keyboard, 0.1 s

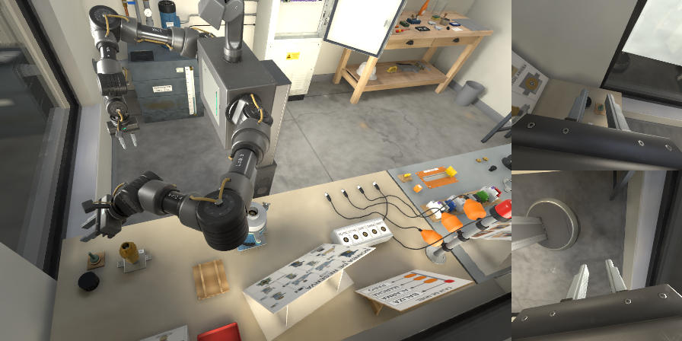R -451 843 812, 0 100 0, -88 0 -47, 32. L -414 750 357, -75 61 -24, -31 0 95, 32. Base. Camera 1082, 8 76 64, 99 -11 0

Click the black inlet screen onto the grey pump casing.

R> s1 L> d1 B 0 0 -0.5
